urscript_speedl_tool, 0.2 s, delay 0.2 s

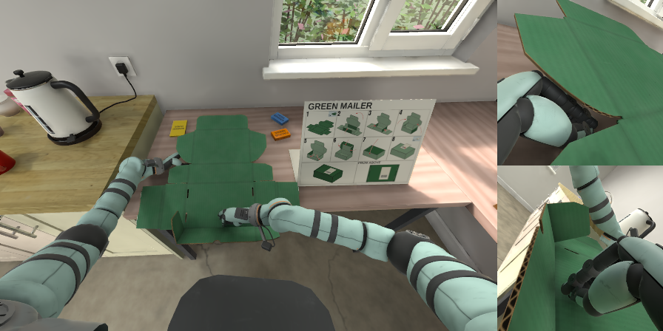R -82 581 229, -47 88 10, -86 -48 18, 0, tips 11 39 101, 19 37 104, 3 44 106. L -220 561 459, 91 40 -14, -16 0 -99, 0, tips 11 -37 103, 18 -39 104, 4 -40 105. Base. Head 4 46. Camera 1406, 0 78 63, 100 1 0

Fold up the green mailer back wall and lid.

speedl(in_tool([0.000, 0.000, 0.000, 0.00, 0.00, 0.00]), a=5) # right
rq_move(255) # right
set_thumb([0.000, 0.000, 0.000]) # right
set_index([0.000, 0.000, 0.000]) # right
set_middle([0.000, 0.000, 0.000]) # right
speedl(in_tool([0.000, 0.000, 0.000, 0.00, 0.00, 0.00]), a=5) # left
rq_move(255) # left
set_thumb([0.005, 0.002, 0.004]) # left
set_index([0.000, 0.000, 0.000]) # left
set_middle([0.000, 0.000, 0.000]) # left
set_base([0.000, 0.000, 0.00])
set_head([0.00, 0.00])
